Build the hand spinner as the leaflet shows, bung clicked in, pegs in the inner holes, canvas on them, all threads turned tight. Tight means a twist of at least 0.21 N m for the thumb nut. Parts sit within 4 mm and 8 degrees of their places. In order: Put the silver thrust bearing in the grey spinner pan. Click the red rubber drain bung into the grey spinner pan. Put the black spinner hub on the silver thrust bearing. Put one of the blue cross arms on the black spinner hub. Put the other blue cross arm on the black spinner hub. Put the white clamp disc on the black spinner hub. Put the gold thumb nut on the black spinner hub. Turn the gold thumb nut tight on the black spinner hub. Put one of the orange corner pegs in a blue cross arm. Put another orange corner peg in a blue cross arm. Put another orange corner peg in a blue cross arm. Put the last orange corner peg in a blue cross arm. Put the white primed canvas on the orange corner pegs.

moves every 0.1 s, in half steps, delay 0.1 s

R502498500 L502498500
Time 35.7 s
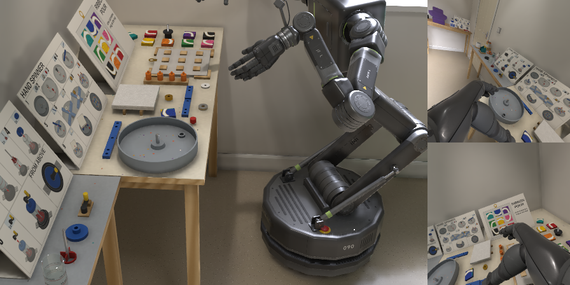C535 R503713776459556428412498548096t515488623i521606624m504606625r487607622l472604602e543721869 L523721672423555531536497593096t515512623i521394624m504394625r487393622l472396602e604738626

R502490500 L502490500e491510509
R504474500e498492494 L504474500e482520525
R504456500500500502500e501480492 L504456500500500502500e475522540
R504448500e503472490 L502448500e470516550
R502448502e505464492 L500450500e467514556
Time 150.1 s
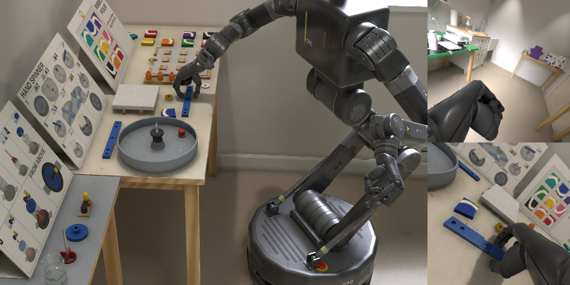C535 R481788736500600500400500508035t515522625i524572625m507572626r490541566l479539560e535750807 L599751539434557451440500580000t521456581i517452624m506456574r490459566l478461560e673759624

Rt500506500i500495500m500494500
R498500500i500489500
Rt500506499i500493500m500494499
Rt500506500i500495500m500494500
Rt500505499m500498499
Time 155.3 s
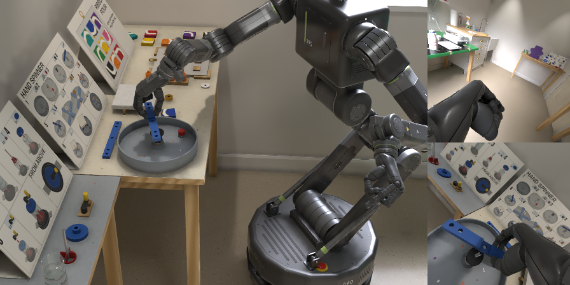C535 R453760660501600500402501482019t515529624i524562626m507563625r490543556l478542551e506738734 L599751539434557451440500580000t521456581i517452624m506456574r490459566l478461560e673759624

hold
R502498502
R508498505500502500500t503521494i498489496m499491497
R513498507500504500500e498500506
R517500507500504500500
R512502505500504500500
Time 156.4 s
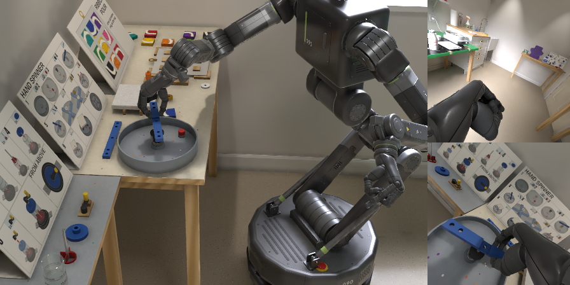C535 R457761661500600500401500485019t515528625i524562626m507562625r490543556l478542551e506739735 L599751539434557451440500580000t521456581i517452624m506456574r490459566l478461560e673759624

Rt503523492m499491496
hold
hold
hold
Ri497487495
R500500500
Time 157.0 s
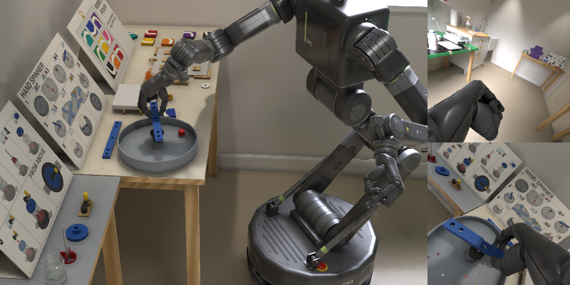C535 R457761661500600500401500485019t515529624i524562626m506563625r490543556l478542551e506739735 L599751539434557451440500580000t521456581i517452624m506456574r490459566l478461560e673759624

R500502500
R502504500t503525492i498486495m500490496
R500504502t503526491i498485495m500489496
R500504502
Rt503525491m499490496
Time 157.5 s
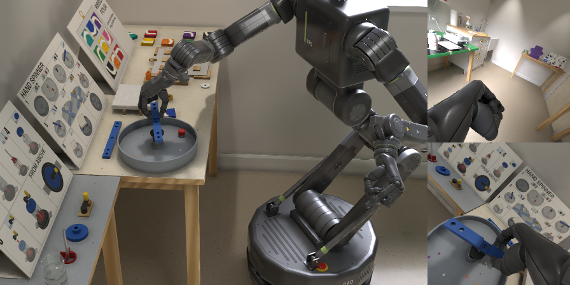C535 R457762660500600500401500485019t515529624i523562626m507562625r490543556l478542551e507739735 L599751539434557451440500580000t521456581i517452624m506456574r490459566l478461560e673759624

R500504502t503524492i498486495
R500504502
R500506502t502522492i499487495m499491496
R498508502t502522493
R498510502
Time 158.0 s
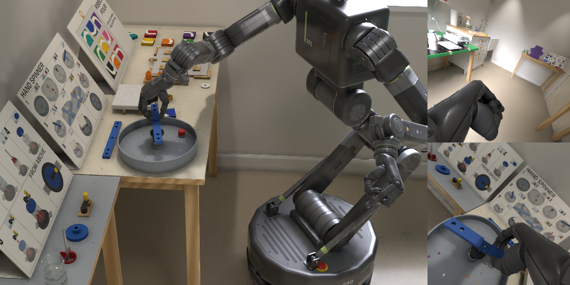C535 R457763660500600500401500485019t515529624i524562625m506562625r490543556l478542551e507740735 L599751539434557451440500580000t521456581i517452624m506456574r490459566l478461560e673759624

R500510502t503523492
R500508502
R500508502
R500508502t503524492i498487495m500490496
R500510502
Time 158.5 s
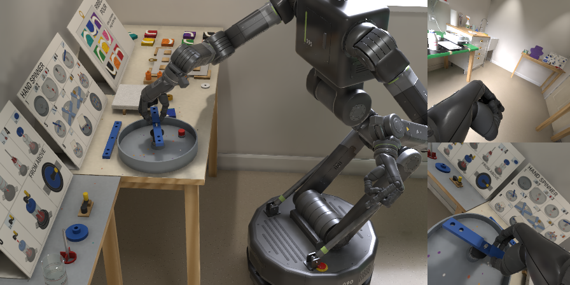C535 R457766660500600500401500485019t515529624i524562625m506562625r490543556l478542551e508741735 L599751539434557451440500580000t521456581i517452624m506456574r490459566l478461560e673759624

R500510502
R498510502
R500510502
R500510502
hold
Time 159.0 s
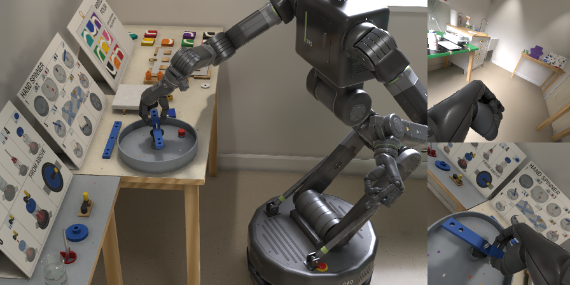C535 R457769660500600500401500485019t515529624i524562625m506562625r490543556l478542551e508742736 L599751539434557451440500580000t521456581i517452624m506456574r490459566l478461560e673759624

R500502502
hold
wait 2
Rt501512497i499493498m500495498
Rt499500500i500499500m500499500
Rt500499500i500501500m500501500
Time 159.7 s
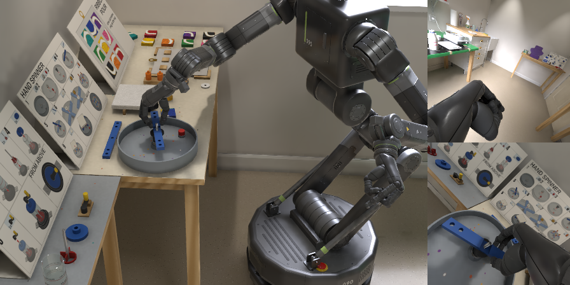C535 R457770661500600500401500485019t515528625i524562625m506562625r490543556l478542551e508743736 L599751539434557451440500580000t521456581i517452624m506456574r490459566l478461560e673759624

Rt500499500i500502500m500502500
Rt500499500i500502500m500502500
Rt500498500i500503500m500503500
Rt500496500i500506500m500505500r500499504l501498502
Rt501497500l500499503
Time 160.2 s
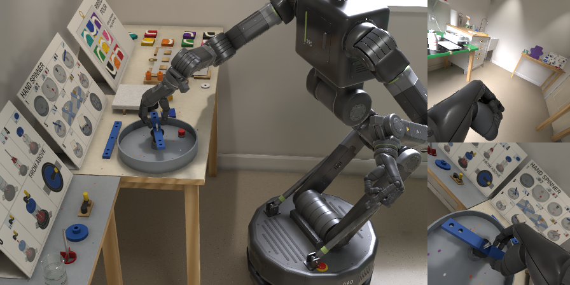C535 R457770660500600500401500485026t514525625i524566625m507566625r490543556l478542551e508743736 L599751539434557451440500580000t521456581i517452624m506456574r490459566l478461560e673759624

Rt501499500i499503500m500503500r500498506l500498505
Rr500500504l500499504
Rr500501503l500500503
Rr500500502l501500502
Rr500500502
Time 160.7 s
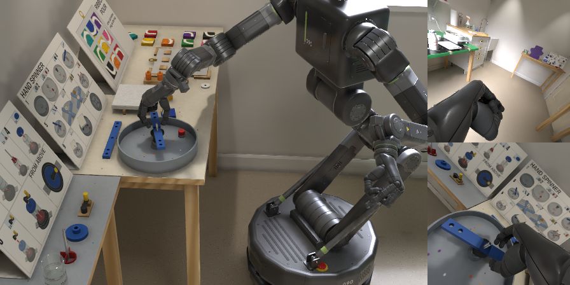C535 R457770660500600500401500485032t515523625i524570625m507570625r490542563l478540558e508743736 L599751539434557451440500580000t521456581i517452624m506456574r490459566l478461560e673759624

Rl501500501
Rr500499501l500500501
R498498502r500499501l500500501
R498492502
R500486502r500499501
R500478502
R502472502
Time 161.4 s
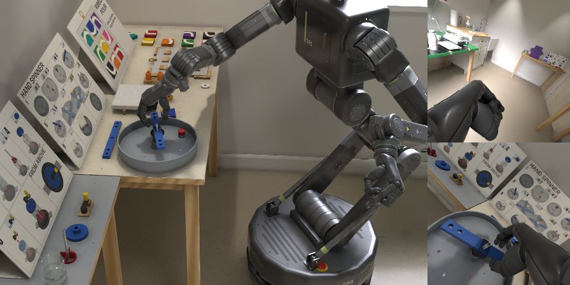C535 R457768661500600500401500485032t515523625i524570625m507570625r490540566l479539559e508742736 L599751539434557451440500580000t521456581i517452624m506456574r490459566l478461560e673759624

R504462502
R508458501
R508462501
R506474502500498500500
R502486502
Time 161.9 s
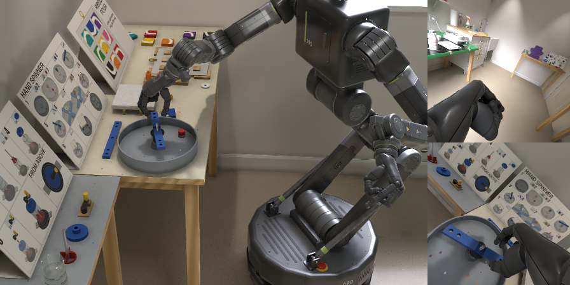C535 R458760660500600500401500485032t515523625i524570625m507570625r490540566l479539559e507740735 L599751539434557451440500580000t521456581i517452624m506456574r490459566l478461560e673759624

hold
hold
hold
B504501497
B514503488
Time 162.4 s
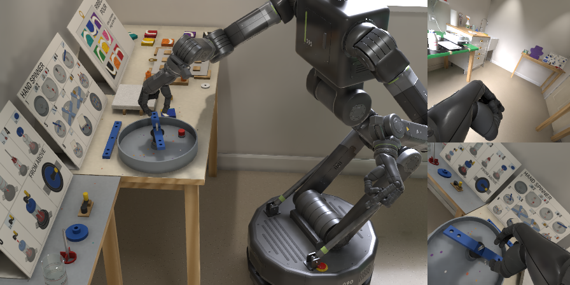C535 R459758661500600500401500484032t515523625i524570625m507570625r490540566l479539559e506739735 L599751539434557451440500580000t521456581i517452624m506456574r490459566l478461560e673759624

B529507476
B542510464
B552512457
R494502500 B557512452
B555512454
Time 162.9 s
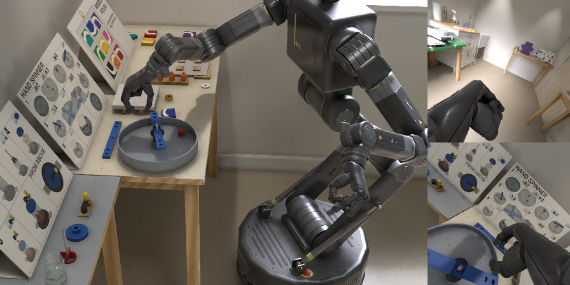C535 R437759666500600500400500496032t515523625i524570625m507570625r490540566l479539559e492739734 L562752528429557459450499586000t521456581i517452624m506456574r490459566l478461560e641759602

B550511458
B539509467
B526506477
B511502490
hold
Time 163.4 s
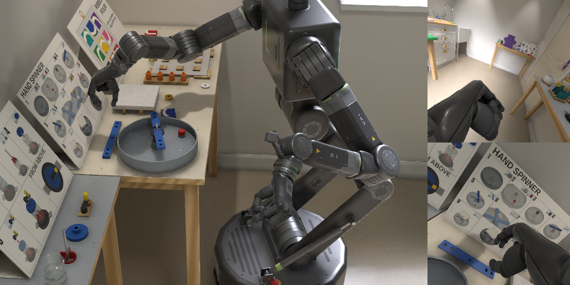C535 R416759674501600500400501508032t515523625i524570625m507570625r490540566l479539559e481739736 L523752523425557468460500592000t521456581i517452624m506456574r490459566l478461560e616759589

hold
hold
hold
hold
hold
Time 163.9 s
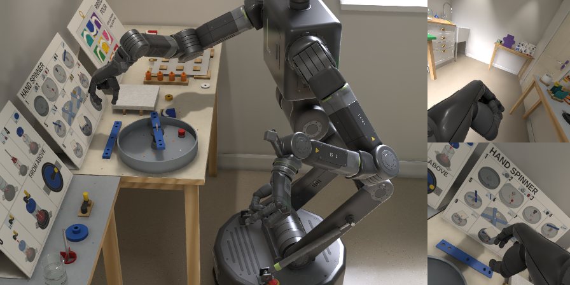C535 R417758675500600500400500508032t515523625i524570625m507570625r490540566l479539559e480739736 L524751524424557468460500592000t521456581i517452624m506456574r490459566l478461560e615759589

hold
hold
R504506502t500499500i500502500m500502500
R506518500
R514536499
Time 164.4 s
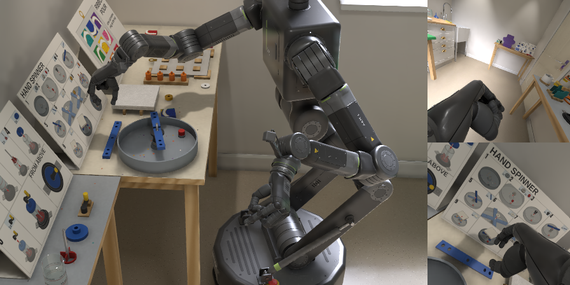C535 R417759675500600500400500508034t515523625i524571625m507571625r490540566l479539559e481740736 L523751523424557468461500592000t521456581i517452624m506456574r490459566l478461560e615759589

R520552500
R526566500500498500500
R526570500
R520562500
R514548499
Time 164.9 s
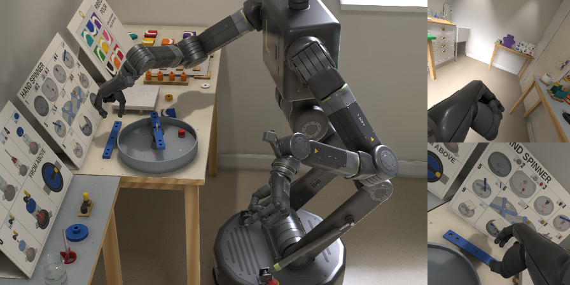C535 R421772675500600500400500507035t515522625i524572625m507572625r490540566l479539559e485747738 L523751523424557468460500592000t521456581i517452624m506456574r490459566l478461560e615759589

R508526501
R502510502
R500502502
hold
hold
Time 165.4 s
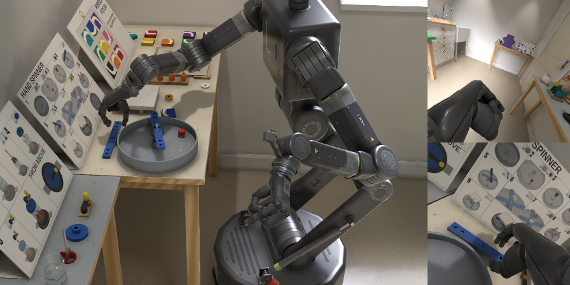C535 R423778674500600500400500507035t515522625i524572626m507572625r490540566l479539559e487751739 L523751523424557468460500592000t521456581i517452624m506456574r490459566l478461560e615759589

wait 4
R496502504
R492508505
R487520507
R485532507
R488538505
R492538503
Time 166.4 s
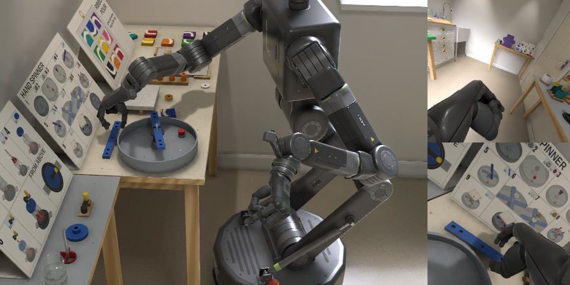C535 R421783675501600500400500507035t515522625i524572626m507572625r490540566l479539559e488752739 L523751523424557468460500592000t521456581i517452624m506456574r490459566l478461560e615759589

R496528504498500502500
R498518502
R500508502
hold
hold
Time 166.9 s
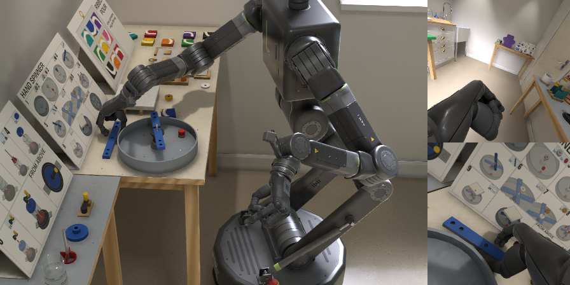C535 R420788675500600499400500507035t515522625i524572625m507572625r490540566l479539559e489753739 L523751523424557468460500592000t521456581i517452624m506456574r490459566l478461560e615759589

Rt500504500i500497500m500497500
Rt500506500i500491500m500491500
Rt500506500m500489500
Rt500506500i500494500m500495500
Rt500501500i500498500
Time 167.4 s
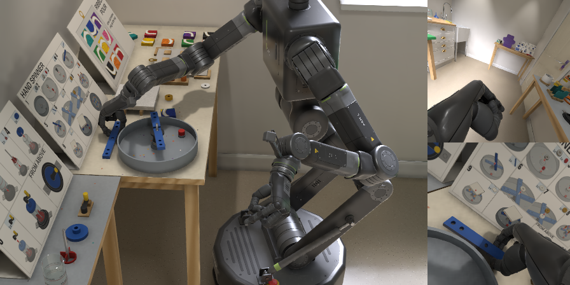C535 R420788675500600499400500507022t515527625i524564626m507564626r490540566l479539559e489753739 L523751523424557468460500592000t521456581i517452624m506456574r490459566l478461560e615759589

Rt501512497i499495499m499496498r500500499l500500499
Rt502522492i499490496m499490495r500500497l500500497
Rt502528489i498487495m499487494l501500497
Ri498487495r500500497
Rt503527490i498485495m499486494r500500497l501501498
Rr500500497l500501498
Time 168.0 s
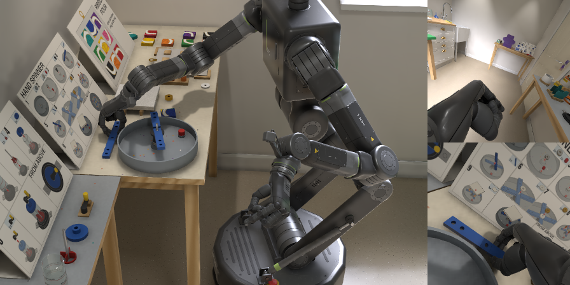C535 R420789675500600500400500507018t515530624i523563625m506563625r490540563l479539556e489753739 L523751523424557468460500592000t521456581i517452624m506456574r490459566l478461560e615759589

Rr500500497l500500498
Rr500501497l500500498
hold
R500496502t502526490i498486495r500501498l500501498e494492502
R500488502
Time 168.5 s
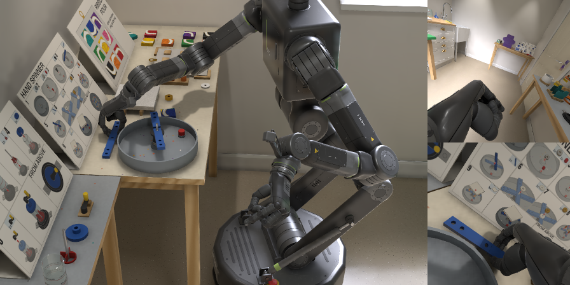C535 R420789675500600500400500507018t515530624i524563625m506563625r490541558l479540553e489753739 L523751523424557468460500592000t521456581i517452624m506456574r490459566l478461560e615759589

R496478498500496500500m500487495r500501498
R491470491500486500500
R480460476500472500500
R469452461500458500500t503525491r499502499l500501499
R462446443500446500500
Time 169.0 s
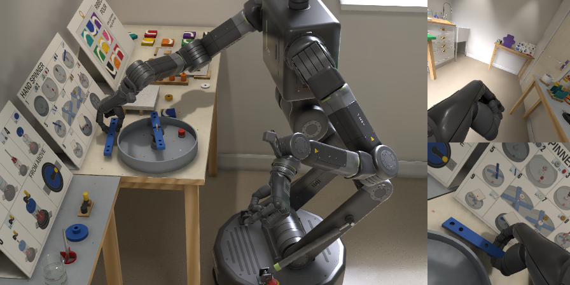C535 R418782672500600500400500495019t515530624i525563625m506563625r490542556l478541551e485748738 L523751523424557468460500592000t521456581i517452624m506456574r490459566l478461560e615759589

R457442432500438500500
R462438425498434500500t503524492i497487496m499488495
R472434422498434500500t502523492
R490434423498436502500
R509438433498442502500i498488496
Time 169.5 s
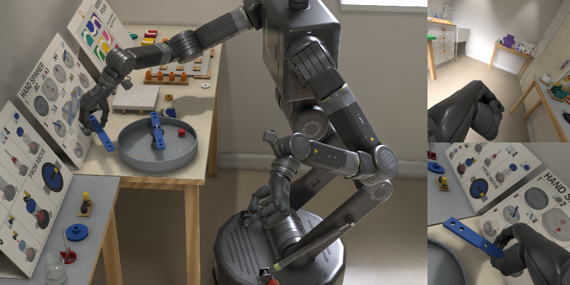C535 R409768654501600500417501445019t515529624i523563626m506563625r490543556l478542551e479733726 L523751523424557468460500592000t521456581i517452624m506456574r490459566l478461560e615759589

R534444447498444502500
R557450462498444500500t502522493m500489496
R578458478500442500500
R593468491500438500500
R604480504500434500500t502522493
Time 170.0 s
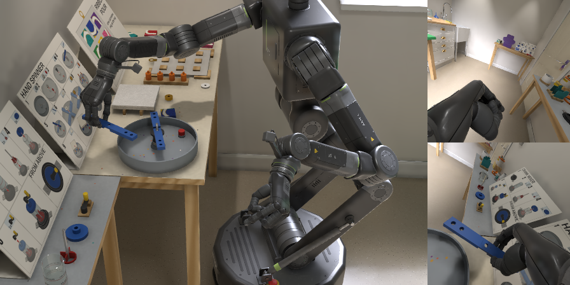C535 R419756644500600500448500414019t515529624i523563626m507563625r490543556l478542551e478729723 L523751523424557468460500592000t521456581i517452624m506456574r490459566l478461560e615759589

R609492515500432498500t502521493m499490496e503526538
R601504522500436498500i499489496
R588516525500442498500
R566524521500454498500
R545528516500466496500t502522492i498488496m500489495
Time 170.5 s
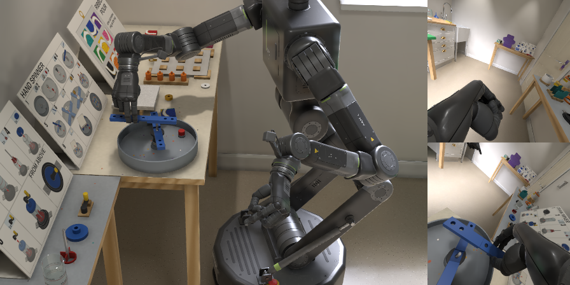C535 R445756647498600499504499400019t515529624i524563625m506563625r490543556l478542551e479737732 L523751523424557468460500592000t521456581i517452624m506456574r490459566l478461560e615759589

R523524510500478496500
R510516505500488498500
Rt502525491i498487496m499488495
Rt503526490i498487495
Rt503527490i498486495
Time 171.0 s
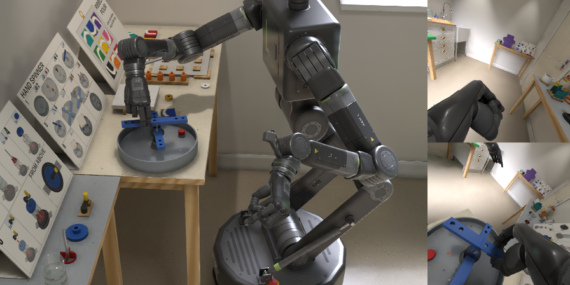C535 R450760648500600499518499402019t515529624i523562625m507562625r490543556l478542551e480739733 L523751523424557468460500592000t521456581i517452624m506456574r490459566l478461560e615759589

hold
hold
Rt503526491i498487496
hold
Rt502525492
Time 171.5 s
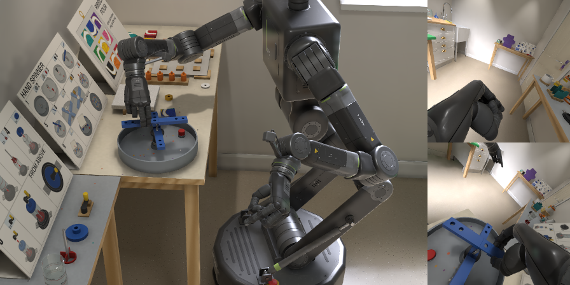C535 R450760648500600499518499402019t515529624i523562625m507562625r490543556l478542551e480739733 L523751523424557468460500592000t521456581i517452624m506456574r490459566l478461560e615759589

Rt502523492i498488495m499489495
Ri499488496
Rt502522493i499489496m499490496
Rt502523492
R502500506500500498500
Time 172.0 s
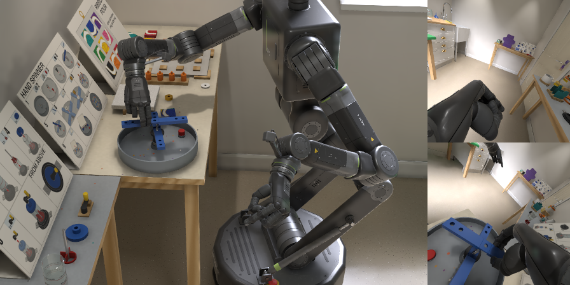C535 R450760648500600499518499402019t515529624i524562625m507563625r490543556l478542551e480739733 L523751523424557468460500592000t521456581i517452624m506456574r490459566l478461560e615759589

R503500510
R505500516500498496500
R505502518498498494500
R503504514
R501506510
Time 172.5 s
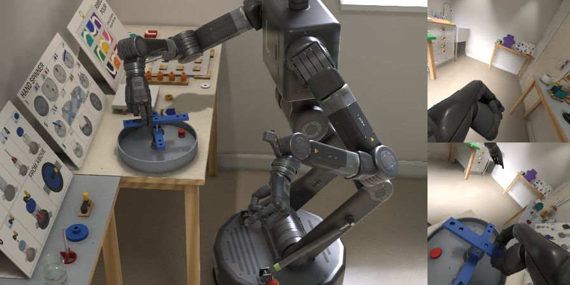C535 R451761651503600499519499402019t515529624i524562625m507563625r490543556l478542551e481740735 L523751523424557468460500592000t521456581i517452624m506456574r490459566l478461560e615759589

R500504504500500498500
R500502502
hold
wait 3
R500498500
R500502500
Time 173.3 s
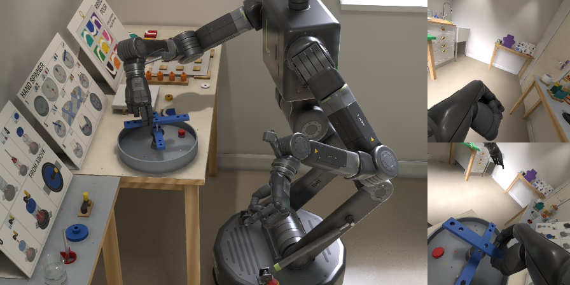C535 R451762651504600499519499402019t515529624i524562625m507563625r490543556l478542551e481740735 L523751523424557468460500592000t521456581i517452624m506456574r490459566l478461560e615759589

R500504500
R500508502
R500508502
R500508502
R500506502
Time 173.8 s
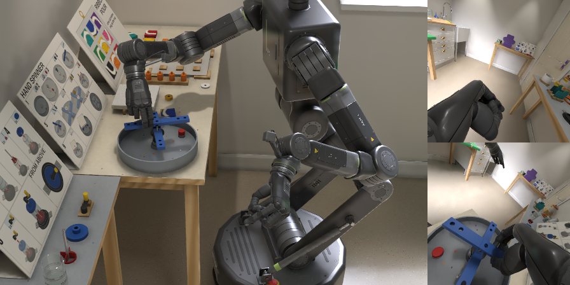C535 R451763651504600499519498402019t515529624i524562625m507563625r490543556l478542551e481741735 L523751523424557468460500592000t521456581i517452624m506456574r490459566l478461560e615759589

R500504504
R500504504
R500504502
R500504502
R500506502
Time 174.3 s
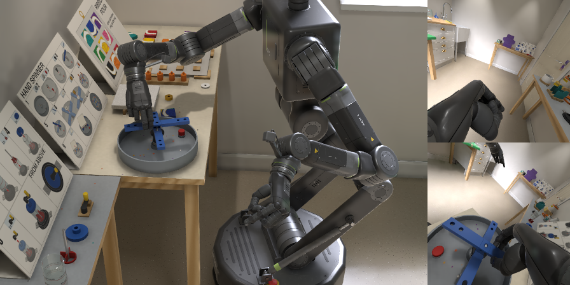C535 R451765651504600499519499402019t515529624i524562625m507563625r490543556l478542551e482742735 L523751523424557468460500592000t521456581i517452624m506456574r490459566l478461560e615759589

R500508502
R500510502
R500512502
R500512502
R500510502
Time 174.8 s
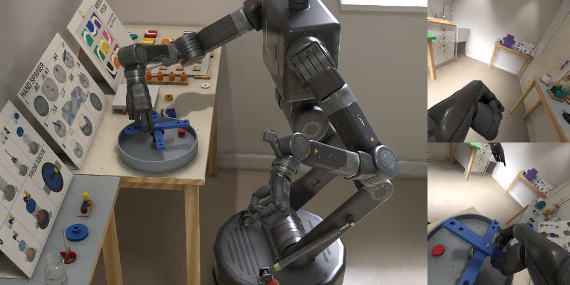C535 R451768651504600499519499402019t515529624i524562625m507563625r490543556l478542551e482743736 L523751523424557468460500592000t521456581i517452624m506456574r490459566l478461560e615759589

R500510502
R500510502
R500508502
Rt503522493i498488496
hold
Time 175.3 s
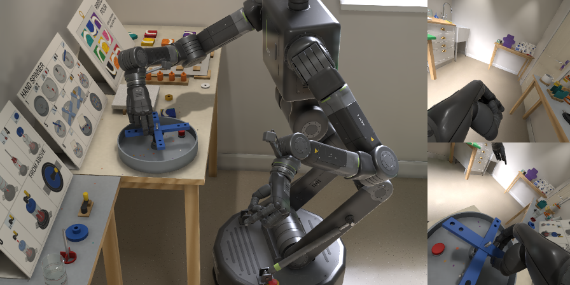C535 R451770651504600499519499402019t515529624i524562625m507563625r490543556l478542551e483744736 L523751523424557468460500592000t521456581i517452624m506456574r490459566l478461560e615759589

hold
Rt502517495i498491497m499492497
Rt501506499i499497499m500497499
Rt500499500i500501500m500501500
Rt500499500i501501500m500502500
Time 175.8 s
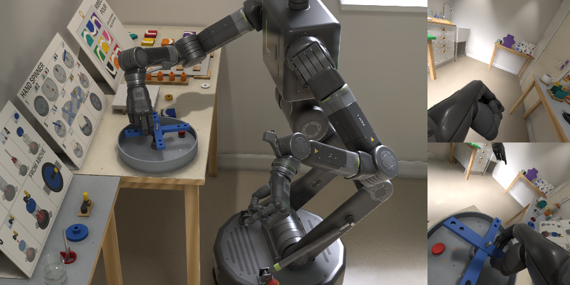C535 R451770651504600499519499402021t515527625i523563626m507563625r490543556l478542551e483744736 L523751523424557468460500592000t521456581i517452624m506456574r490459566l478461560e615759589

Rt500499500i500502500m500502500
Rt500498500i500502500m500502500
Rt500495500i500506500m500506500r500499501l500499501
Rt500496500r500499502
Rt500498500r500498506l501498505
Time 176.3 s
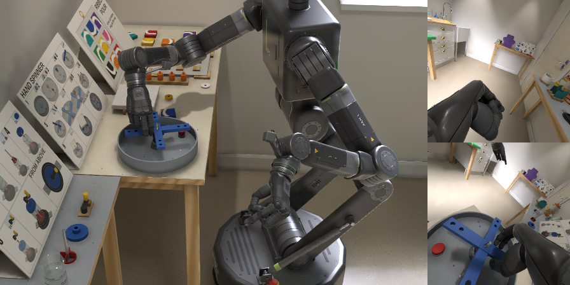C535 R451770651504600499519499402030t515523625i524568626m507568625r490542556l478541551e483744736 L523751523424557468460500592000t521456581i517452624m506456574r490459566l478461560e615759589

Rr500499504l501499503
Rt500501500r500499507l501499505
Rl501499504
Rr500499503l501499504
Rr500500502l500500502
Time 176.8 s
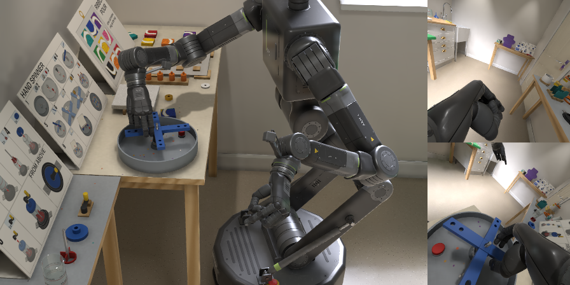C535 R451770651504600499519499402032t515523625i524570626m507571625r490540565l479539559e483744736 L523751523424557468460500592000t521456581i517452624m506456574r490459566l478461560e615759589

Rr500500501
hold
R500496502
R500490502
R498482502
R496474502
R493466507500502500500
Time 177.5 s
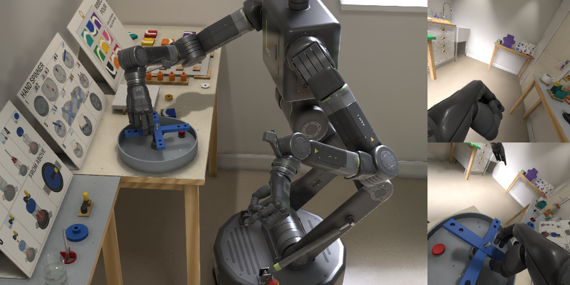C535 R451768651504600499519499402032t515523625i524570626m507571625r490540566l478539559e482743736 L523751523424557468460500592000t521456581i517452624m506456574r490459566l478461560e615759589

R491460517500504502500
R495460532
R506464547500504500500
R519474560500506500500
R534486571500508500500
